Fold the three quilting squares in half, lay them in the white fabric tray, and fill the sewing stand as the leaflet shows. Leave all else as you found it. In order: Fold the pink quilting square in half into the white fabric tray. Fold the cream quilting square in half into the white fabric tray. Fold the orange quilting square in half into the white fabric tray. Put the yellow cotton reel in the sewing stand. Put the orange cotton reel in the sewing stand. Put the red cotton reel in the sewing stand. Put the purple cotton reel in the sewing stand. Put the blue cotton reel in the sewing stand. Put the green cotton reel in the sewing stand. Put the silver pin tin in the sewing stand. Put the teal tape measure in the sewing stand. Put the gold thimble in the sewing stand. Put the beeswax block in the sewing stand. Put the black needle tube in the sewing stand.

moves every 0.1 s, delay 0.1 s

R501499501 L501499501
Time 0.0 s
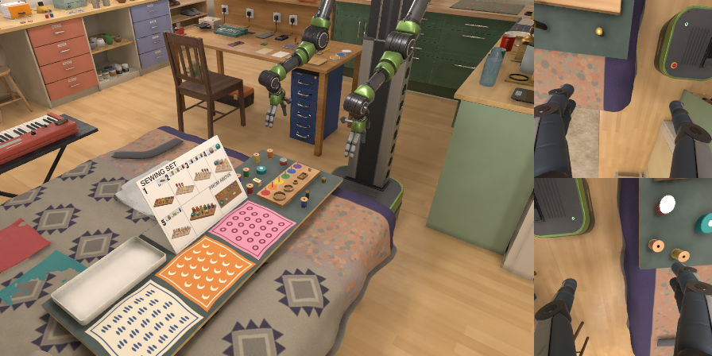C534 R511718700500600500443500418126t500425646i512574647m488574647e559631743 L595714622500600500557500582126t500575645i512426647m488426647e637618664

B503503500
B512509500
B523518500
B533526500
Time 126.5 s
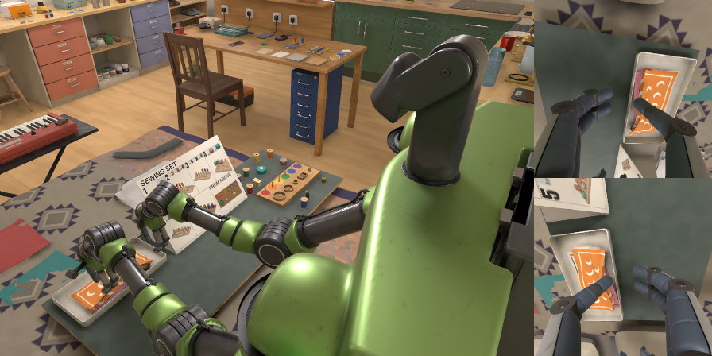C534 R408718480492599506580510441028t500477646i512522647m488522647e510673430 L381718440492599506417490554029t500524645i512478647m488478647e464673363

R500493500 L500492500
hold
hold
hold
R507495498500502501500t500496500i500504500m500504500 L503494495501499501500t500504500i500496500m500496500
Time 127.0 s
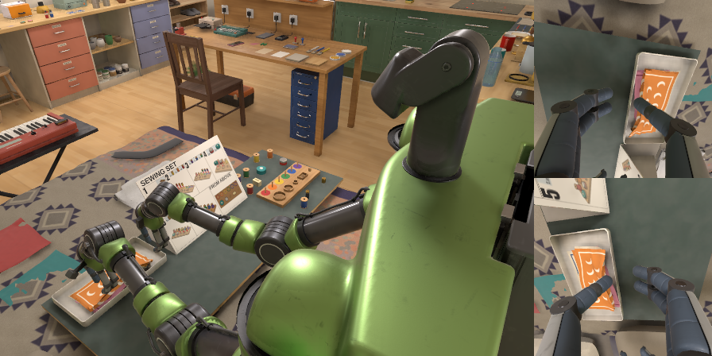C534 R408718480491599506580511441028t500477646i512522647m488522647e510672430 L381718440492600506417490554029t500524645i512478647m488478647e464672363

R515498496500505500500t500488500i500513500m500512500 L508496488t500512500i500488500m500488500
R525499493499509499500t500484500i500517500m500516500 L513499479500497500500t500520500i500480500m500480500
R532498492499512500500 L517498473500496500500t500525500i500475500m500475500
R541497490499516500500 L522497465500495499500t500525500i500474500m500474500
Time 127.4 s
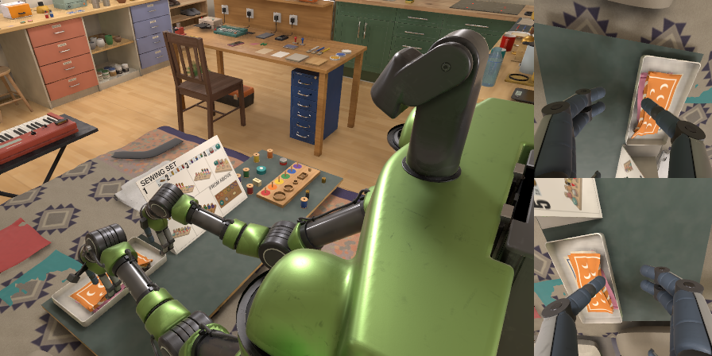C534 R413719479492600506577509436052t500464646i512534647m488534647e513675428 L383719436492600505416490553057t500538646i512464647m488464647e466675360

R550498488498519499500 L526498458499495498500i500482499m500482499
R555499486498521498500 L529500454499494498500
R557499486498521499500 L530499452499494498500
R558499486498521499500 L530499452499494498500
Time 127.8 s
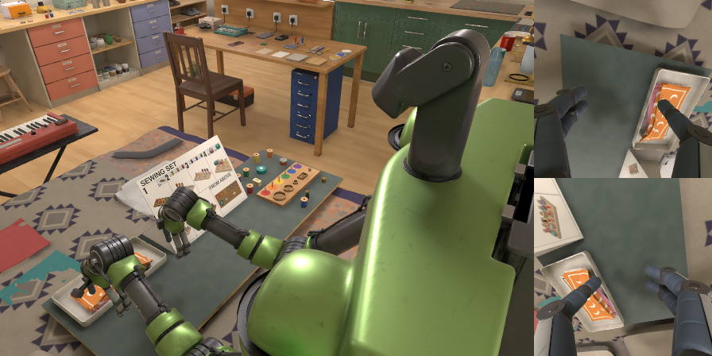C534 R428718475494600505562508422061t500460646i512539647m488538647e522685424 L391718423493600505413491548099t500558646i512443647m488443647e472685352

R558499486498522498500 L530499452499494498500
R558499486498522498500 L530499452498494497500
R558499486498522498500 L530500452498493497500
R558499486498522498500 L530499452498493497500
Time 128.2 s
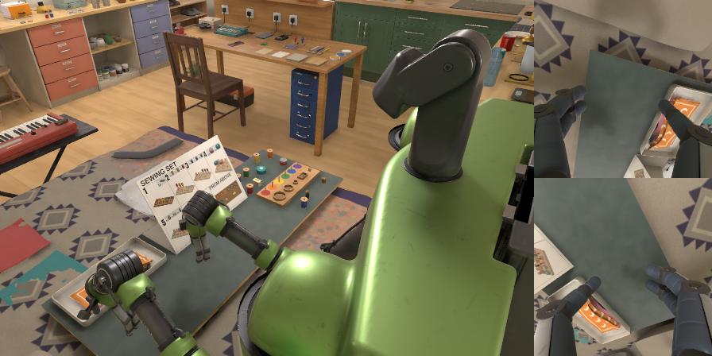C534 R446717471495600505541506409061t500460646i512539647m488539647e533693419 L400717407495600504409494542100t500559646i512442646m488442646e480694342

R558499486498522498500 L530499452499493498500
R558499486498522498500 L530499452499494498500
R558499486498522498500 L530499452499494498500
R558499486497522498500 L531499452499494498500
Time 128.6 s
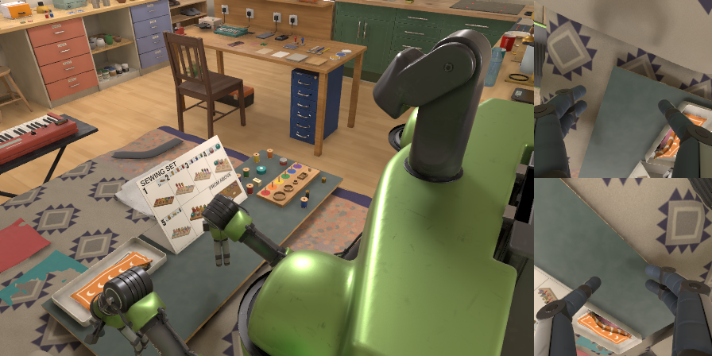C534 R465716466497600503518504402061t500460646i512539647m488539647e543699415 L409717392497600502406496535100t500559646i512442646m488442646e488700333

R557500486497521498500 L530499453499494498500
R552500488498520498500 L527499457499494498500
R545500489498517498500 L524500463499495498500
R535500491499513499500 L518500471499496499500
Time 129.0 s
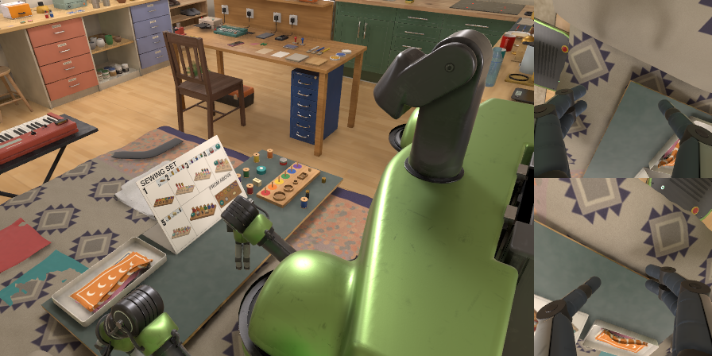C534 R482716462499600501495501400061t500460646i512539647m488539647e553703412 L418716377498600502404498528100t500559646i512442646m488442646e497704324

R526500493499510499500 L514500478499497499500
R516501496 L509500487
R509501498
hold
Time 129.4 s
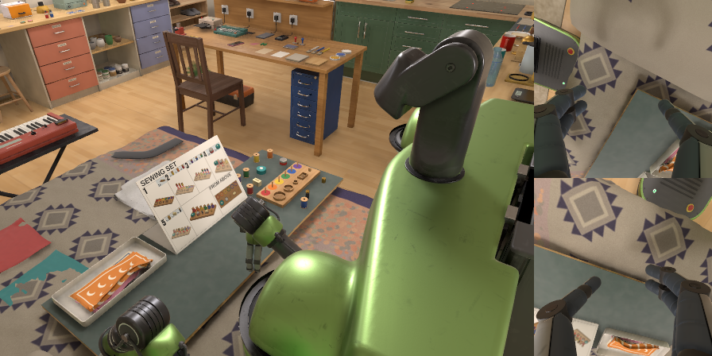C534 R490716460500600500484500401061t500460646i512539647m488539647e558704409 L423716370499600501403499525100t500559646i512442646m488442646e502705319

hold
L501501499
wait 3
L501501499
hold
L502501499
hold
hold
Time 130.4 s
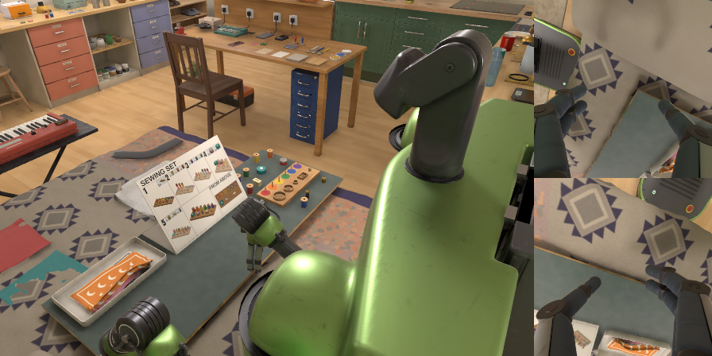C534 R491716460500600500484500401061t500460646i512539647m488539647e559704409 L423716370499600501403499525100t500559646i512442646m488442646e503705319

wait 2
B500497500
B499493500
B499488500
B498483500
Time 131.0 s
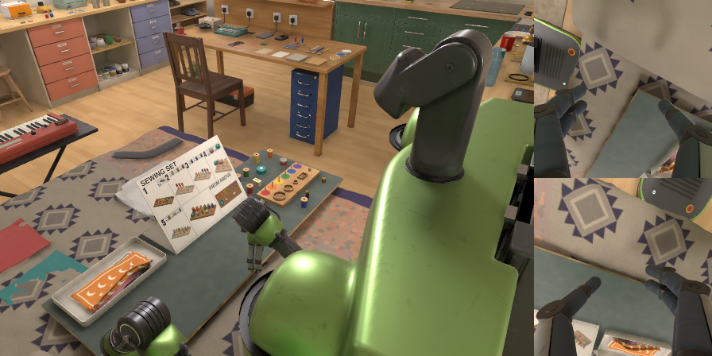C534 R491716461500600500484500401061t500460646i512539647m488539647e559704410 L423716371500600501403499525100t500559646i512442646m488442646e504705320

B498478500
B498473500
B497468500
B496464500
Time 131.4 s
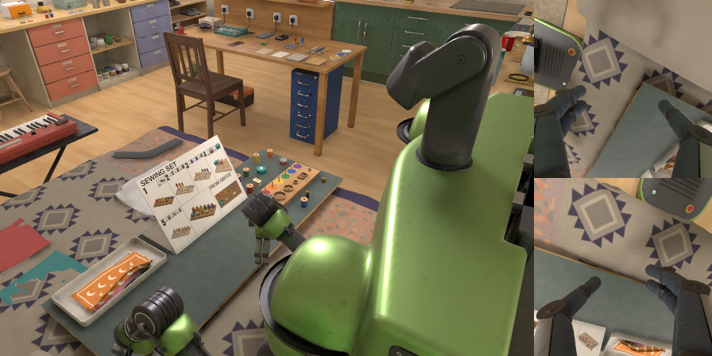C534 R497716467500600500484500401061t500460646i512539647m488539647e565704417 L429716377500600501403499525100t500559646i512442646m488442646e509705327

B496460500
L502500500 B496456500
B496451500
B495448500
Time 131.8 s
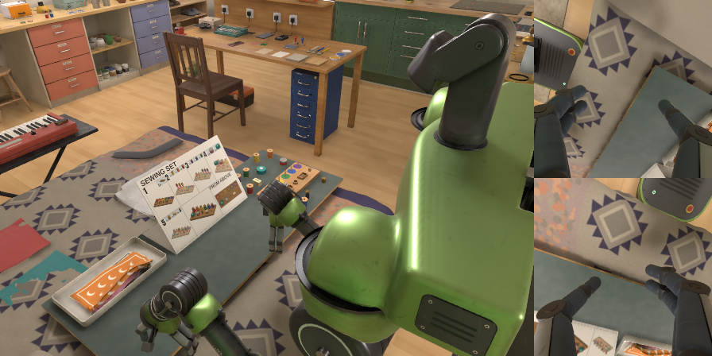C534 R508716480500600500484500401061t500460646i512539647m488539647e576704430 L440716390500600501403499525100t500559646i512442646m488442646e520705339

B495444500
B494441500
B494437500
B494435500
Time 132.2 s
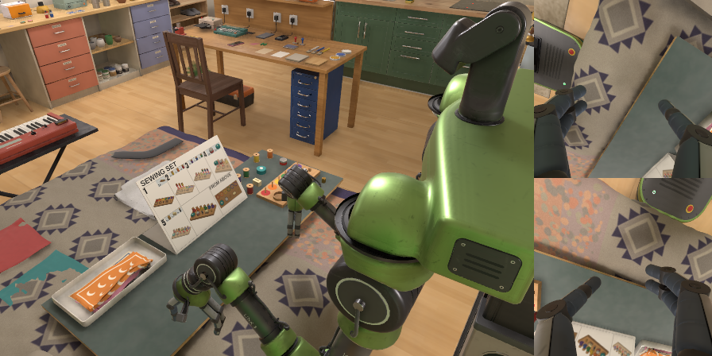C534 R523716499500600500484500401061t500460646i512539647m488539647e591704448 L455716409500600501403499525100t500559646i512442646m488442646e535705358

B494432500
B493430500
B493428500
B493427500
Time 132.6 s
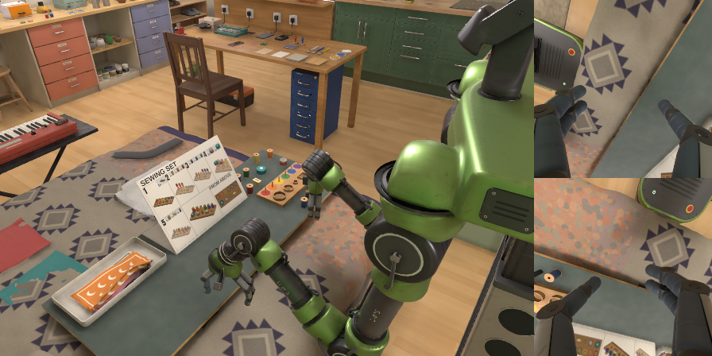C534 R541716521500600500484500401061t500460646i512539647m488539647e609704470 L474716431500600501403499525100t500559646i512442646m488442646e554705380

B493426500
B493425500
B493424500
B493423500
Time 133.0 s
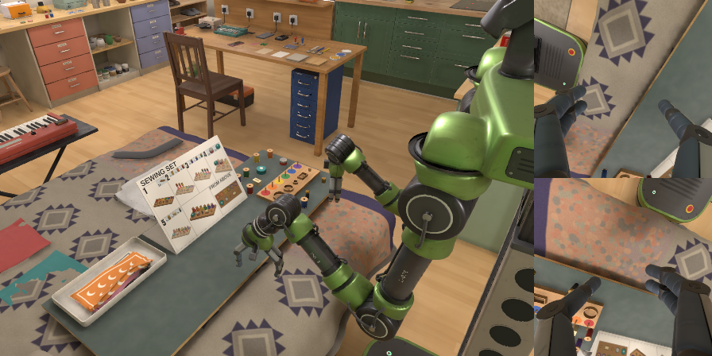C534 R562716545500600500484500401061t500460646i512539647m488539647e630704495 L494716455499600501403499525100t500559646i512442646m488442646e574705404

B493424500
B493424500
B492425500
B492426500
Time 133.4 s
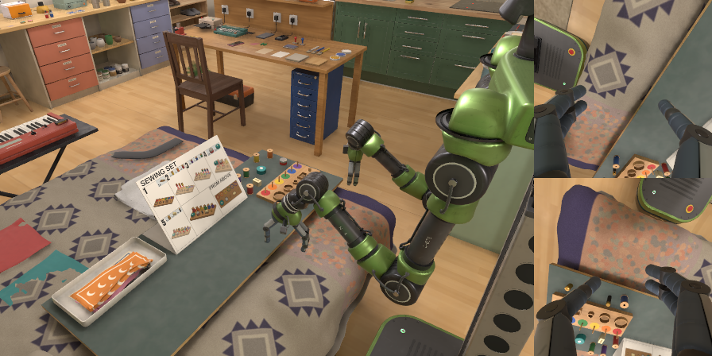C534 R583716570500600500484500401061t500460646i512539647m488539647e651704520 L515716480499600501403499525100t500559646i512442646m488442646e595705429

B493427500
B493428499
R491502497500500499500 B493431500
R494501497 B494434500
